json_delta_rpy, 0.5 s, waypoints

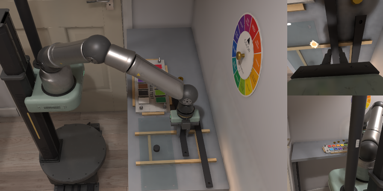R 596 -307 30, 0 -8 -100, 100 1 0, 24. Base. Camera 406 -1027 1103, 3 66 -75, 100 -4 0

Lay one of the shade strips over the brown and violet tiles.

{"arm": {"position": {"x": -16.1, "y": 23.2, "z": 66.2}, "rotation": {"roll": 0.5, "pitch": -0.1, "yaw": 0.0}, "grip": 0.13}, "base": {"forward": 0.0, "left": 0.1, "turn_left": 0.0}}
